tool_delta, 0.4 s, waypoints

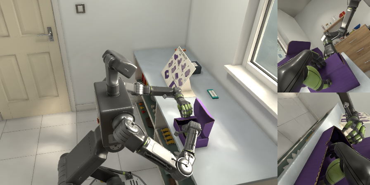R 329 1128 1135, 23 97 7, -21 -2 98, 73, tips 13 3 124, 20 91 126, 4 91 125, -13 92 121, -27 94 108. L 320 1066 1272, 15 68 -72, -15 73 66, 42, tips 15 -17 125, 21 -75 126, 4 -74 125, -13 -76 122, -27 -78 109. Base. Camera 1905, 1 56 83, 100 -1 0

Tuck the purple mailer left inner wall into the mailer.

R503497510503501500501t501500500i501501500m500500500r500500500l500500500 L497504513466500499499t500498499i500500500m499497502r500500500l500500500 B500500500
